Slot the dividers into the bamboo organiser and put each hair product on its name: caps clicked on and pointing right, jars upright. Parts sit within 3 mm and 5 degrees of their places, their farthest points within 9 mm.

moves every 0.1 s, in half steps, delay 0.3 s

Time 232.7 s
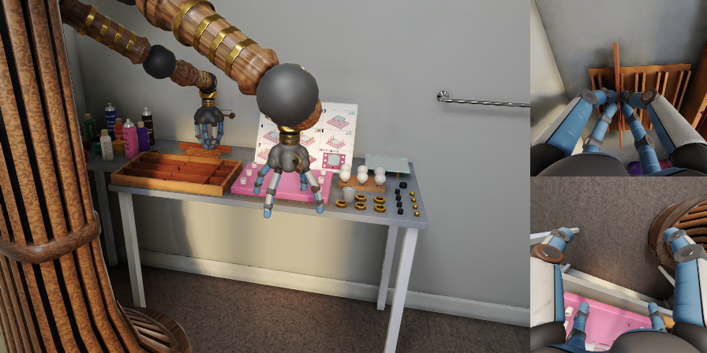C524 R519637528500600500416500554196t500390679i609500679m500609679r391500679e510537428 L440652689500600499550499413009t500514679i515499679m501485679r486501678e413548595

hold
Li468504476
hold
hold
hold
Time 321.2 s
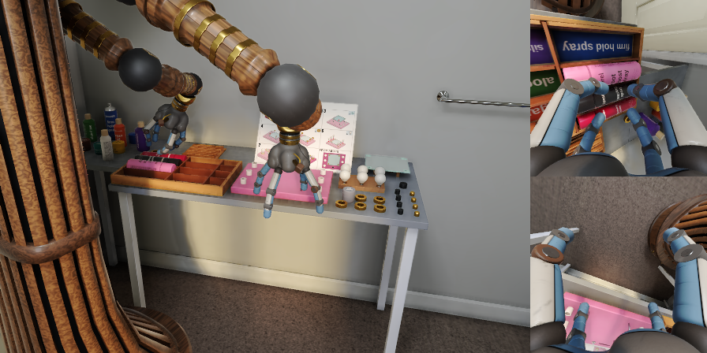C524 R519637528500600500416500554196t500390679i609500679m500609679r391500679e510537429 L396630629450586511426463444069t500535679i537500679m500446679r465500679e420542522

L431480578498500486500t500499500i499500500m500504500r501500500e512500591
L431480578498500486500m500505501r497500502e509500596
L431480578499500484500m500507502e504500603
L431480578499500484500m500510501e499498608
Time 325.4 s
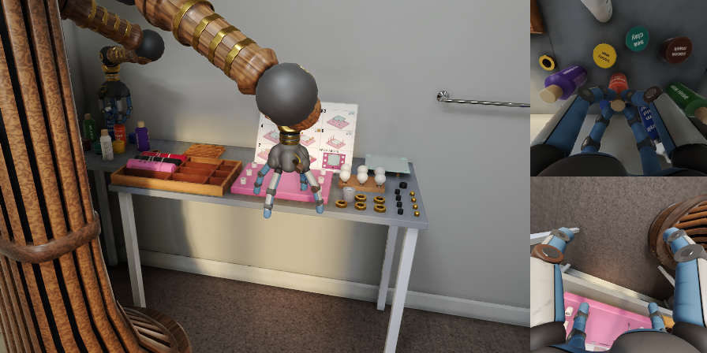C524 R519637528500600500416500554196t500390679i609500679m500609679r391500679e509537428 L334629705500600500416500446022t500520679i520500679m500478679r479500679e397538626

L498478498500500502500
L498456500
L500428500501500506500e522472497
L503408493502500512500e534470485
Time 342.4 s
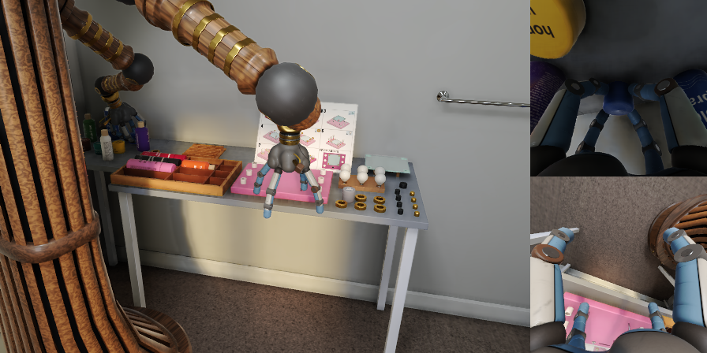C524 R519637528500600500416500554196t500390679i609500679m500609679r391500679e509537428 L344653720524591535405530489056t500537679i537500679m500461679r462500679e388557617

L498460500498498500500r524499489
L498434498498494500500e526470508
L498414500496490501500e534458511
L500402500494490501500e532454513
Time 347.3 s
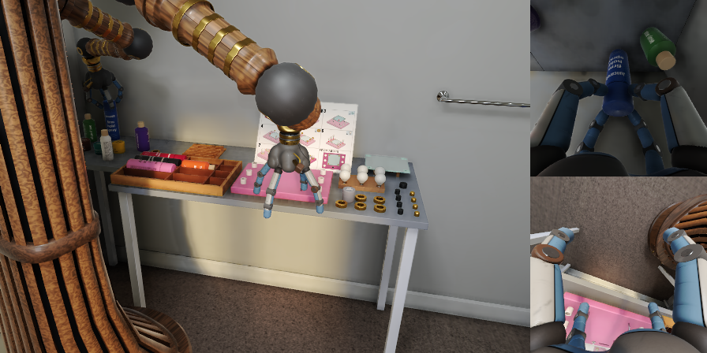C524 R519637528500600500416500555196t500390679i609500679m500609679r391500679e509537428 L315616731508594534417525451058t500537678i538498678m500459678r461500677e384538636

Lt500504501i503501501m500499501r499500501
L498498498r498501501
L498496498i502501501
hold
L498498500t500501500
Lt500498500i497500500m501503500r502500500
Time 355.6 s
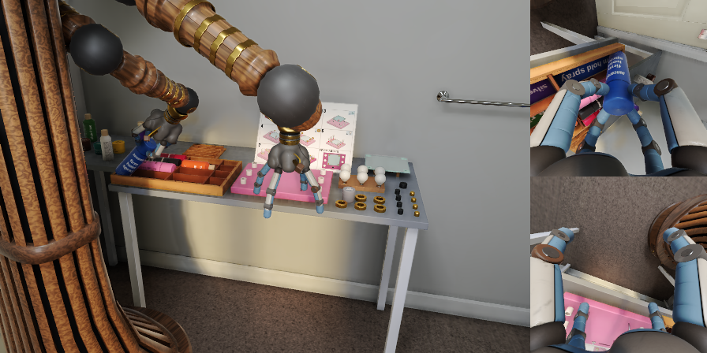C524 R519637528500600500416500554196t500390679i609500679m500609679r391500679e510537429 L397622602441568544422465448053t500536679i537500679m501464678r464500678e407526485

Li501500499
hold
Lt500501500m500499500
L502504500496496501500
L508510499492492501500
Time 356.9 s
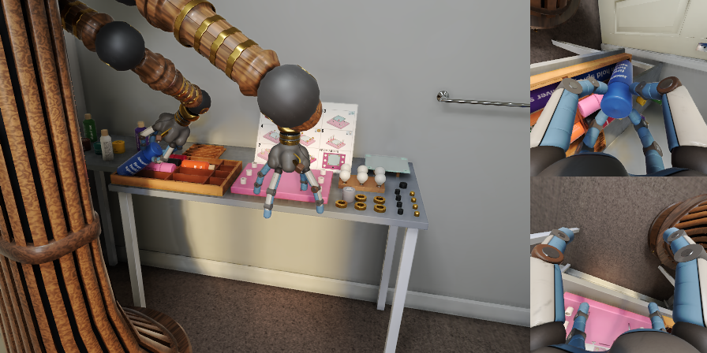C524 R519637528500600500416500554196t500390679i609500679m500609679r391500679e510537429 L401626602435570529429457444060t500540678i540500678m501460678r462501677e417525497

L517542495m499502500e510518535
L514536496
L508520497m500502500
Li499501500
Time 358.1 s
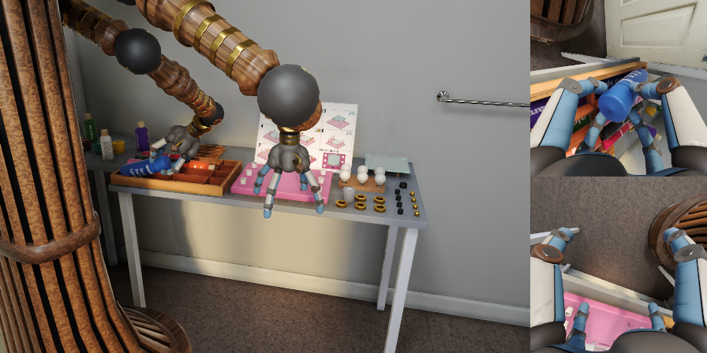C524 R519637528500600500416500554196t500390679i609500679m500609679r391500679e510537429 L408638600431571516436450442058t500539678i539501678m500461678r463500677e422529510

L476500504
L474500504m501519492
L476500504
L478500503t500491496i484499493m501516493r514500494
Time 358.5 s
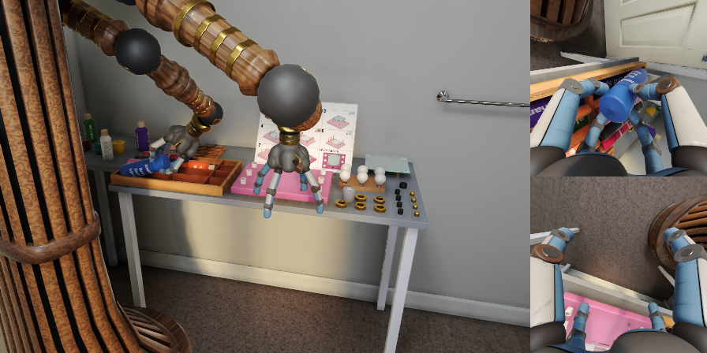C524 R519637528500600500416500554196t500390679i609500679m500609679r391500679e510537429 L406638601431570516436450442054t500537677i538501678m500463678r465500677e422530510

L484500502t500497499i494500498m500506498r505500498
Lt500501500i501500500m500499500r499500500
Lt500501500
Lt500502500i501500500m500499500r498500500
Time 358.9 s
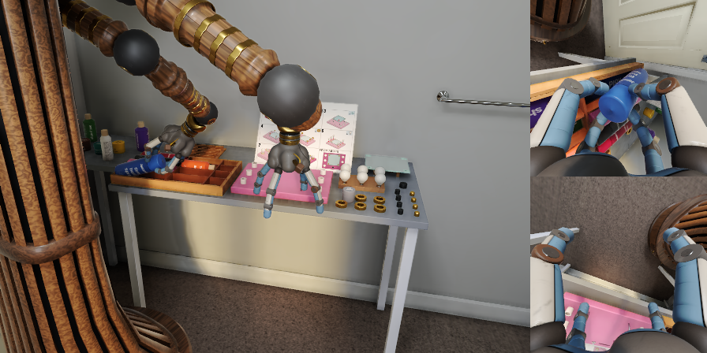C524 R519637528500600500416500554196t500390679i609500679m500609679r391500679e510537429 L403638601431570516436450442054t500537677i538501678m500463678r465500677e421530509

Lt500503500i501500500m500499500r498500500
L496498501t500506501i504500500m500495500r493500501
Lt500512501i512500500m499487500r487500501
Lt500513501i517500500m499483500r485500501
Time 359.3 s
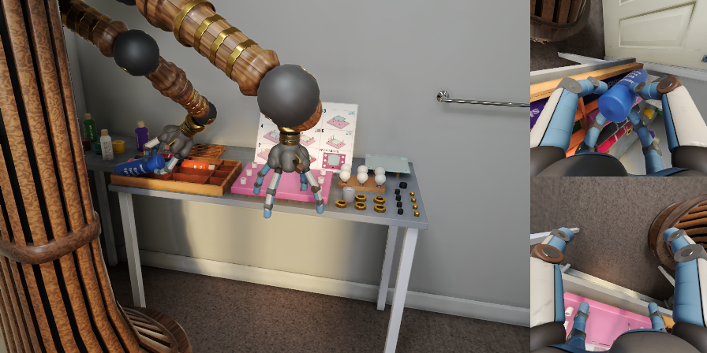C524 R519637528500600500416500554196t500390679i609500679m500609679r391500679e510537429 L402638602431571516436450442059t500539677i541501678m500460678r463500677e421530509

Li516500500m499484500r488500501
Li511500500m500489500
Lt500502500i501500500m501492500
Li496500500
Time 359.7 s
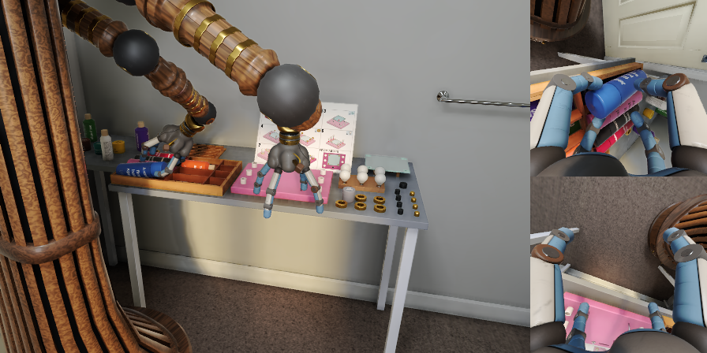C524 R519637528500600500416500554196t500390679i609500679m500609679r391500679e510537429 L401638602431571516436450442087t500552679i555500679m499446678r450500678e421530509

L496500501i495500500m502496500
L494498501498500500500i496500500m503496500
L492498501m503497501
L492498499m503499501
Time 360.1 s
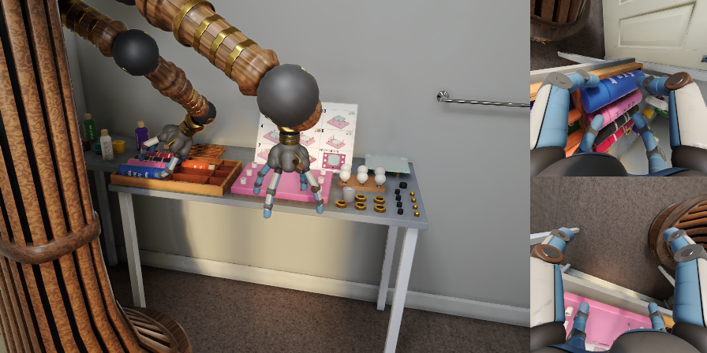C524 R519637528500600500416500554196t500390679i609500679m500609679r391500679e510537429 L401638602431571516436451441094t500555679i558500679m498441678r446500679e421530509

L492498499m502500501
L492498501m501501501
L492498501m500502501
L494498501m499504500
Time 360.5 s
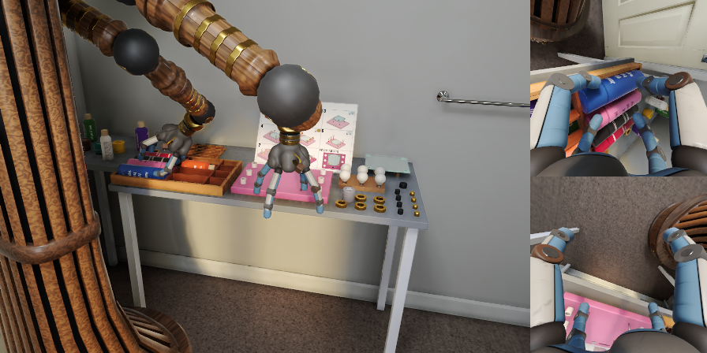C524 R519637528500600500416500554196t500390679i609500679m500609679r391500679e510537429 L400638602431571516436450442096t500555679i555500679m501440678r446500679e421530509

L494496499
Lm498503499
Lm499502500
L498498500
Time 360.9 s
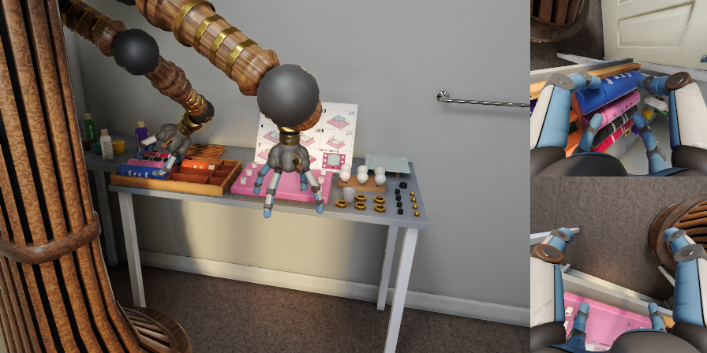C524 R519637528500600500416500554196t500390679i609500679m500609679r391500679e510537429 L399637602431571516436450442093t500555679i555500679m501442679r446500679e421530509

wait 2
L512496496
L527494492
L541494490e507490507
L543496487
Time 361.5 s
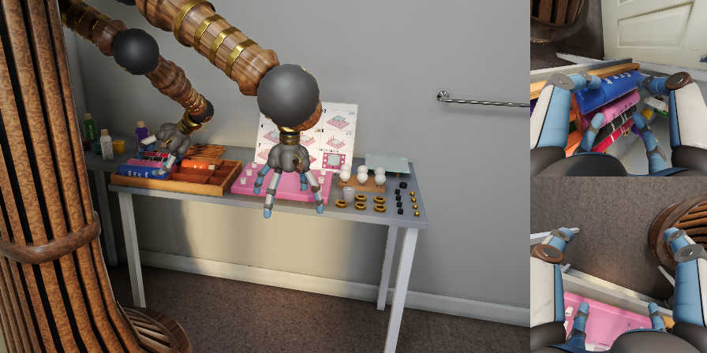C524 R519637528500600500416500554196t500390679i609500679m500609679r391500679e510537429 L399637602431571516436450442091t500555679i555500679m500445679r446500679e421530509

L527506480
L506518475
L492522477
L487518484
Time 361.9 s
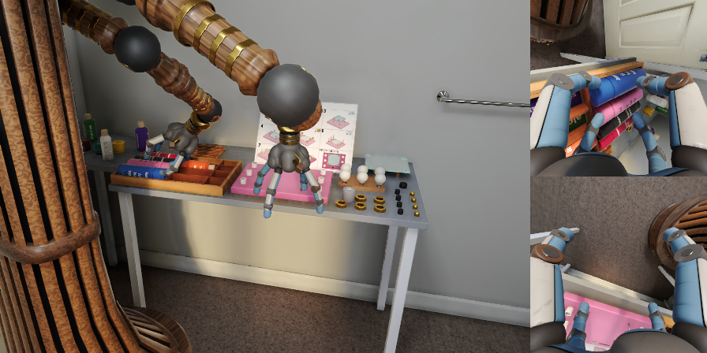C524 R519637528500600500416500554196t500390679i609500679m500609679r391500679e510537429 L407636600431570516436450442091t500555679i555500679m500445679r446500679e422528510

L487510492
L488504500
L490500502
hold
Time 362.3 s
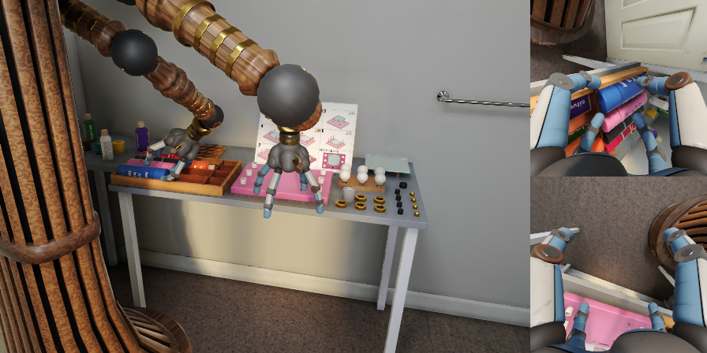C524 R519637528500600500416500554196t500390679i609500679m500609679r391500679e510537429 L408640596431570516436450442091t500555679i555500679m500445679r446500679e420530507

hold
hold
hold
Lm499502499
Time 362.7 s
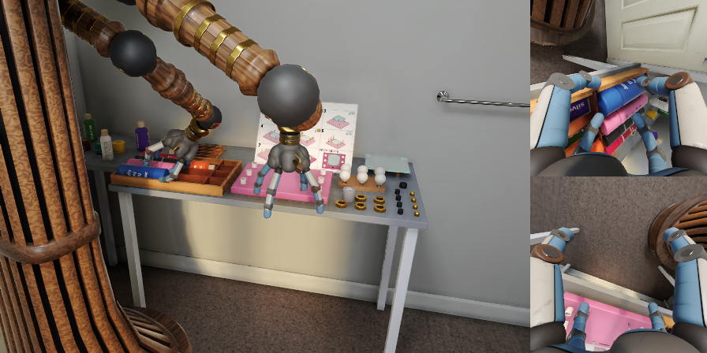C524 R519637528500600500416500554196t500390679i609500679m500609679r391500679e510537429 L407640596431571516435450442092t500555679i555500679m501444679r446500679e420530507

Lm498502499
hold
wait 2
L494500501m498501500
hold
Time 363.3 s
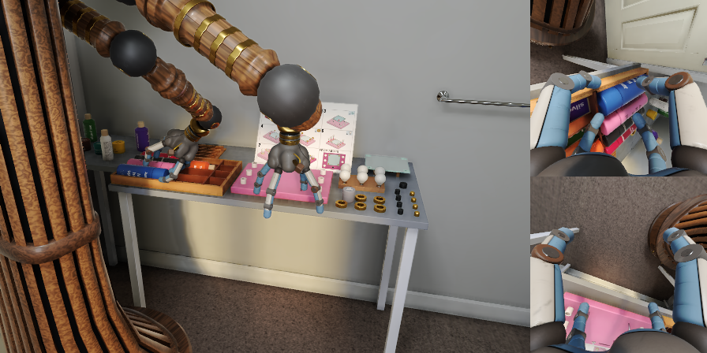C524 R519637528500600500416500554196t500390679i609500679m500609679r391500679e510537429 L406640596431571516436450442091t500555679i555500679m501444678r446500679e420530507

hold
hold
hold
Lm499502501
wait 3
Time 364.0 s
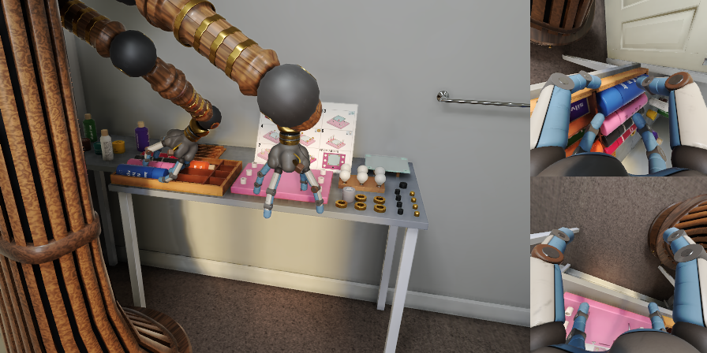C524 R519637528500600500416500554196t500390679i609500679m500609679r391500679e510537429 L406641596431571516436450442091t500555679i555500679m500444678r446500679e420530507

L502480498
L504462499499500496500t500498500i498500500m500502499r502500500e511470494
L483456521498500488500t500492500i492500500r508500500e518456497
L452456544495500483500t500488500i489500500r511500500e521454507
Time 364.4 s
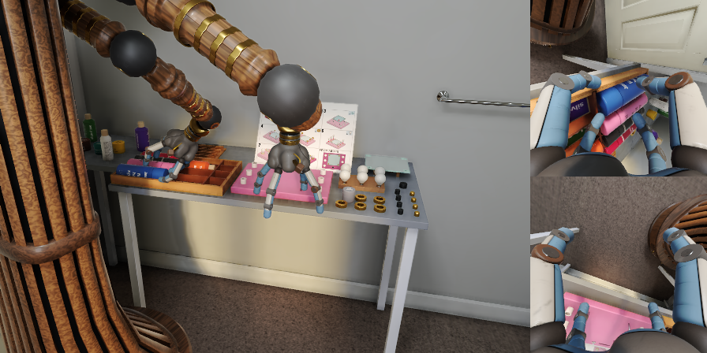C524 R519637528500600500416500554196t500390679i609500679m500609679r391500679e510537429 L406641596431571516436450442091t500555679i555500679m499444679r446500679e420530507

L430460560495500481500t500488500i489500500m501499500r511500500e514478512
L423468567497500478500t500488500i488500500r511500500e511494519
L420472569497500478500t500488500i488500500r511500500e518496536
L419472567497500480500t500495500i489500500r511500500e529484556
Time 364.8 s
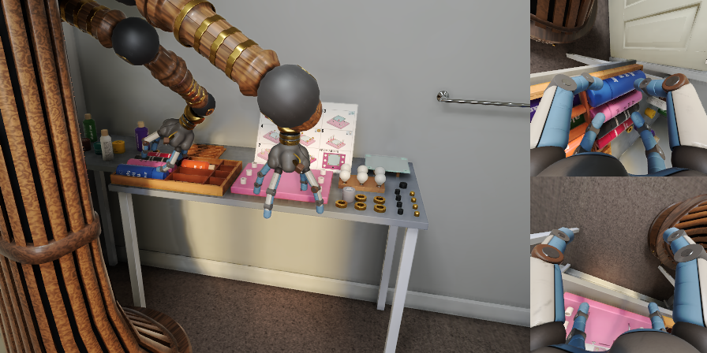C524 R519637528500600500416500554196t500390679i609500679m500609679r391500679e510537429 L402632600437576514432454443082t500548679i549500679m499447679r452500679e423522506

L419474565497500480500t500495500i495500500r505500500e532484572
L419474565495500481500t500499500i499500500m500501500r501500500e531490584
L419474567495500481500t500494498i493500497m500509498r506500497e529496593
L419474567497500480500t500499500i498500500m500502500r502500500e522502604
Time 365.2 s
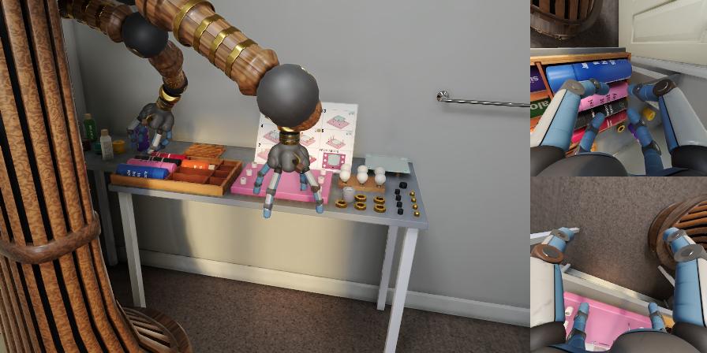C524 R519637528500600500416500554196t500390679i609500679m500609679r391500679e510537429 L386626615450586511425464444068t500534679i535500679m500446679r465500679e428519515

L418472568497500480500m500505501e516508613
L417474566497502480500m500508501e507512624
L418474568497502480500m500511500
L419476567495500481500m500512500
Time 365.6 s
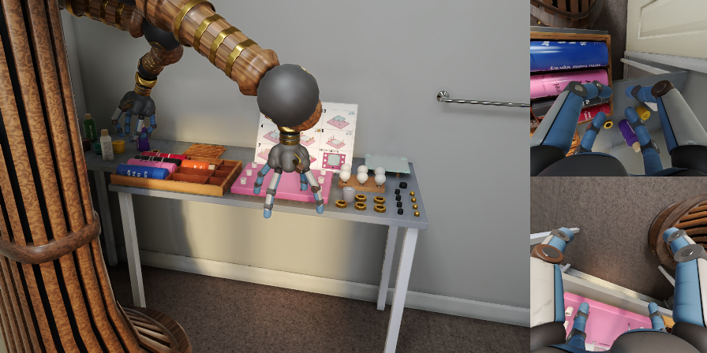C524 R519637528500600500416500555196t500390679i609500679m500609679r391500679e510537429 L371621628462592508421472445061t500530678i531500678m500450678r469500678e434518537

L419478565495500481500m500512500e478512645
L421480565497500480500t500494497i491500496m500507497r509500496e466506647
L423488563497500480500t500500501i500499500m500502500r500501500e452506647
L426498558497500478500t500501501i502500501m500502501e443508641
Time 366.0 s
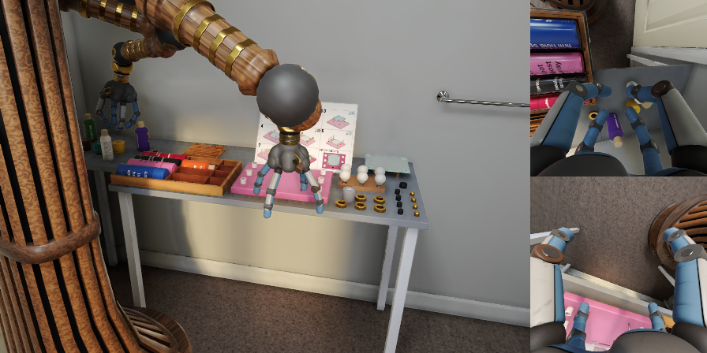C524 R519637528500600500416500554196t500390679i609500679m500609679r391500679e510537429 L354616643477597505417483446053t500531679i531500679m500458679r469500679e434522567

L448514541497500482500i504500502r496500502
L473526520498500486500
L490520504
hold
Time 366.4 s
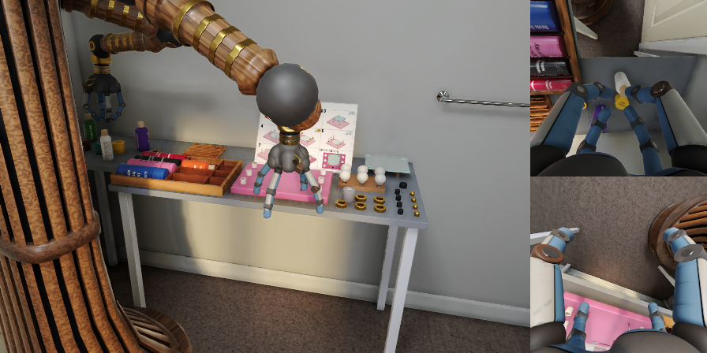C524 R519637528500600500416500554196t500390679i609500679m500609679r391500679e510537428 L336613659494600501416495447044t500530679i529500678m500466679r471500678e423523600

hold
hold
hold
hold
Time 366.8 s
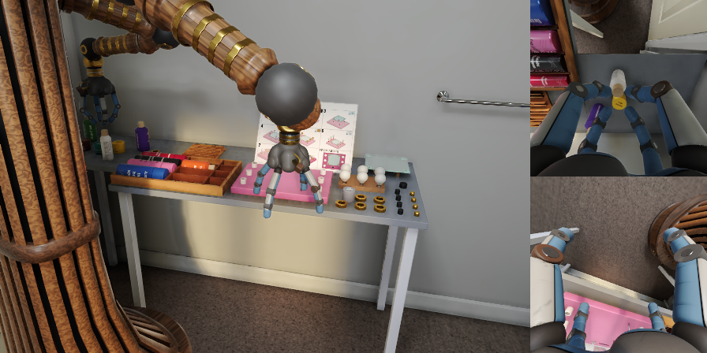C524 R519637528500600500416500554196t500390679i609500679m500609679r391500679e509537428 L333617662500600500415500447043t500531679i531500679m500468679r469500679e419525608

hold
hold
L498516500
L498534500
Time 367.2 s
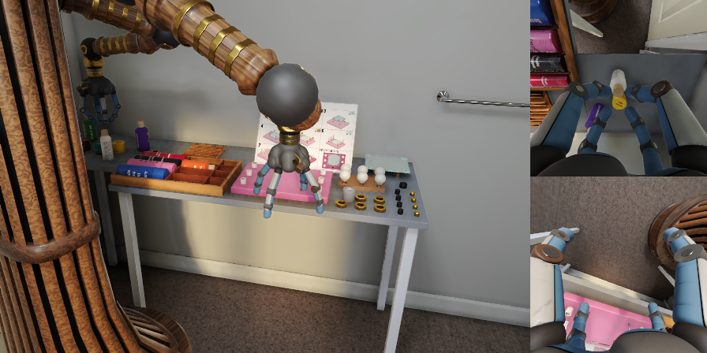C524 R519637528500600500416500554196t500390679i609500679m500609679r391500679e510537428 L333617662500600500415500447043t500531679i531500679m500468679r469500679e419525608

L498540500e492516499
L498540500e494512499
L498536500
L496530499t500497500i497500500m500504500r503500500
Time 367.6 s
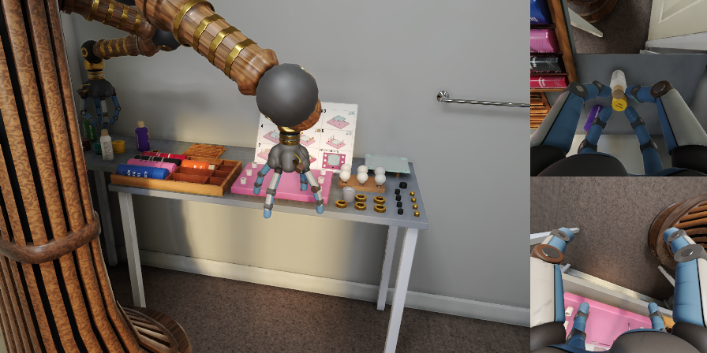C524 R519637528500600500416500554196t500390679i609500679m500609679r391500679e510537428 L333620662500600500415500447043t500531679i531500679m500468679r469500679e418528607

L498518498t500495500i495500500m500506500r505500500
Lt500495500i495500500m500506500r505500500
Lt500495500i495500500m500506499r505500500
Lt500495500i495500500m500506499r505500500
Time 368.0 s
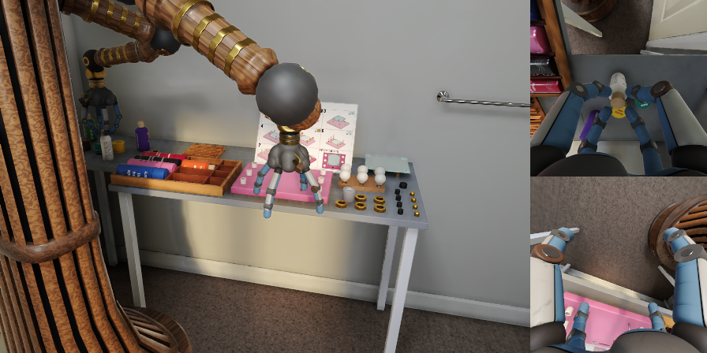C524 R519637528500600500416500554196t500390679i609500679m500609679r391500679e509537428 L333628662500600500415500447042t500530679i530500679m500469679r470500679e416531607

Lt500495500i495500500m500506500r505500500
Lt500495500i494500500m500505500r506500500
Li494500500m500500499r506500500
Lt500498499i497500499m500503499r502500499
